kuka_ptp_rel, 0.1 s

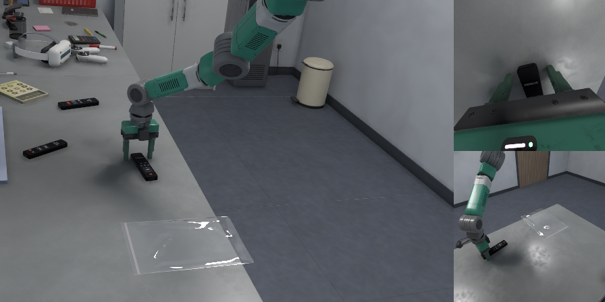R joints -91 -40 104 39 46 -60 -141, 225 -452 765, 0 0 -100, -99 -12 0, 70. Torso joints 377. Base. Camera 580 1089 1612, -35 -82 -45, -93 33 14

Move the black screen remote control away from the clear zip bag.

PTP_REL {A1 -0.09, A2 -0.03, A3 0.02, A4 -0.06, A5 0.02, A6 0.04, A7 0.02}
GRIP(29.6)
